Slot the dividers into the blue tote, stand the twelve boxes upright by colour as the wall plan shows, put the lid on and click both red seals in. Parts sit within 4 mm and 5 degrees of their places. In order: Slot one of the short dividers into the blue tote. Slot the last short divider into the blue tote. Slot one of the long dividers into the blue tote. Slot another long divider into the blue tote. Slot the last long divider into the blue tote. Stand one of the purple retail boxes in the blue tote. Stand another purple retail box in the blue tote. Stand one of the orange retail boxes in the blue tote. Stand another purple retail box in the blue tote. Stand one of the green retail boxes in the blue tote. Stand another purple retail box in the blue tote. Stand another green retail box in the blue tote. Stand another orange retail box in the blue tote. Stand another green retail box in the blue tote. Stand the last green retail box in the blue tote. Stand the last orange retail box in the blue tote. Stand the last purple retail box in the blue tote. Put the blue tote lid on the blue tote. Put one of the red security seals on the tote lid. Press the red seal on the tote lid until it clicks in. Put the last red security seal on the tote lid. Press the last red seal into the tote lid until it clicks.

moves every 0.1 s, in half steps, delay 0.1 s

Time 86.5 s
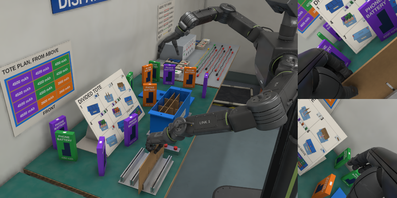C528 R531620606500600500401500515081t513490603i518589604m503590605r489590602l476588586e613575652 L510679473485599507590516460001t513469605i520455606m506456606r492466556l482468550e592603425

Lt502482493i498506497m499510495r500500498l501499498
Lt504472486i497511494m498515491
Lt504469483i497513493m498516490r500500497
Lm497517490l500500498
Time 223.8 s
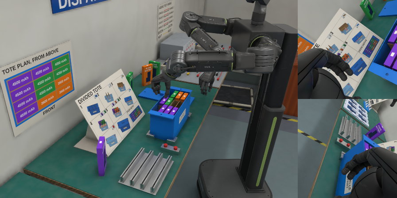C528 R581660572501600500436501423036t512514605i520564606m506563605r491533555l482532550e559587650 L520635513500600500569500427036t512485604i520436605m505437605r492466555l482467550e609585489

B501489519
B501494510
hold
hold
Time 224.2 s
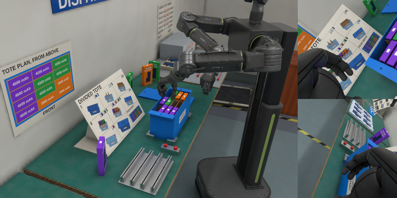C528 R582660572501600500440501420036t512514605i520564606m506563605r491533555l482532550e557587650 L524635510500600500572500431036t512485604i520436605m505437605r492466555l482467550e613585491

hold
hold
hold
R493498524t500496500i500504500m500505500
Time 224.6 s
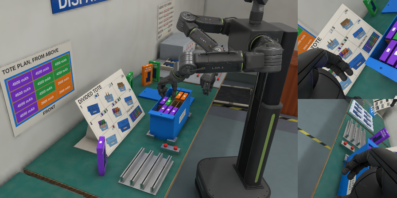C528 R582660572501600500440501420036t512514605i520564606m506563605r491533555l482532550e557587650 L524635510500600500572500431036t512485604i520436605m505437605r492466555l482467550e613585491

R482500545500498500500t500495500i500505500m500506500
R467500576
R456502599500496500500e494486614
R450502617e502482637
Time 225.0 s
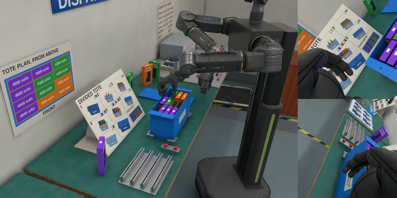C528 R579660580501600500441501419046t512510605i520568606m506569605r491533555l482532550e555587662 L524635510500600500572500431036t512485604i520436605m505437605r492466555l482467550e613585491

R446502626500496500500e515480649
R445502630500496500500e529482656
R445502630500496500500e543480654
R443500631500496500500e558478649
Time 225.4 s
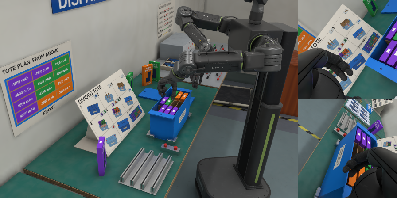C528 R569661600500600500443500418046t512510605i520569606m506569605r491533555l482532550e559584687 L524635510500600500572500431036t512485604i520436605m505437605r492466555l482467550e613585490

R443500631e570490648
R443500631500496500500e584510645
R443502631e593528640
R443502631500496502500e600536626
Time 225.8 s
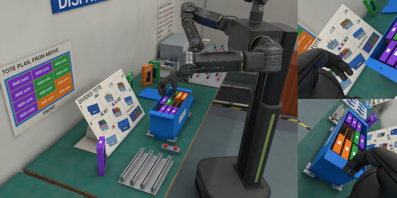C528 R560661621501600499445500417047t512510605i520569606m506569605r491533555l482532550e572584712 L524635510500600500572500431036t512485604i520436605m505437605r492466555l482467550e613585490

R441502631e605544613
R443502631502496501500e602550593
R442502629502496500500e599554579
R442502629502494500500e589546561
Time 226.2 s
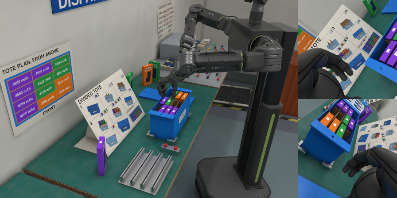C528 R550661642500600500446500416047t512510605i520569606m506569605r491533555l482532550e589592729 L524635510500600500572500431036t512485604i520436605m505437605r492466555l482467550e613585491

R441502631e577532546
R443504631500496502500e561518531
R441502631500496502500
R442502629500496502500
